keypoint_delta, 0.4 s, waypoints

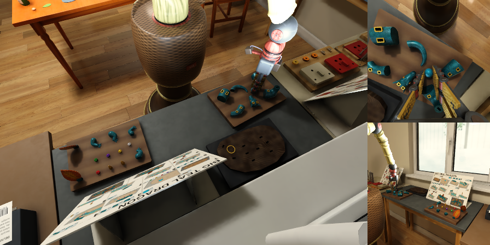R 306 651 563, 0 100 0, 50 0 86, 22. Camera 694, -1 86 51, 100 2 0

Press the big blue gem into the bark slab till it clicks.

R501486501504500508494501491
